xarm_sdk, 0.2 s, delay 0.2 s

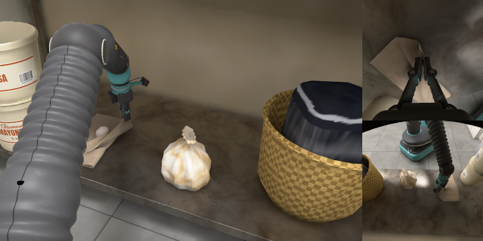R 379 691 240, 10 10 -99, 22 -97 -8, 3. Camera 156 -227 870, 36 74 -57, 91 -41 5
arm.set_servo_cartesian([378.8, 691.0, 240.0, -175.5, -7.0, 12.0])
arm.set_gripper_position(29)

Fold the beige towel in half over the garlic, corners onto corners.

arm.set_servo_cartesian([350.5, 742.3, 274.2, -174.8, -17.2, 26.6])
arm.set_gripper_position(45)
